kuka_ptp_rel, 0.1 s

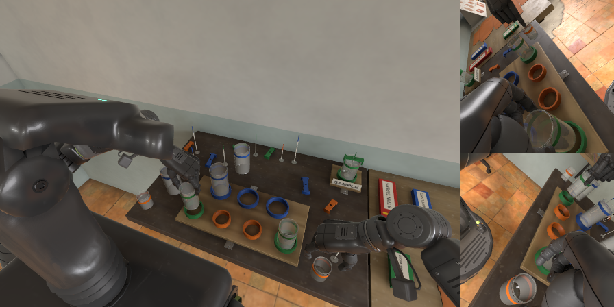R joints 79 93 -74 129 122 -70 -60, 278 -286 91, 0 0 -100, 0 100 0, 39, tips 16 10 124, 15 83 125, 6 44 74, -10 40 66, -21 39 59. L joints 73 54 -57 128 102 -75 -19, 327 111 123, 0 0 -100, 0 100 0, 28, tips 15 -17 125, 15 -74 125, 6 -45 63, -10 -43 56, -22 -42 51. Torso joints 252. Base. Camera -5 -198 652, 66 32 -68, 39 -92 -6

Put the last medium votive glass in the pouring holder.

R: PTP_REL {A1 -0.92, A2 -0.03, A3 -0.79, A4 -0.01, A5 -0.76, A6 1.18, A7 -0.73}
R: GRIP(32.3)
R: SET_thumb({thumb_x 0.0, thumb_y 5.0, thumb_z 0.0})
R: SET_index({index_x 0.0, index_y -5.9, index_z 0.0})
R: SET_middle({middle_x 0.0, middle_y -0.1, middle_z -0.9})
L: PTP_REL {A1 -0.84, A2 0.17, A3 -0.32, A4 0.14, A5 -0.77, A6 0.53, A7 -0.38}
L: GRIP(12.2)
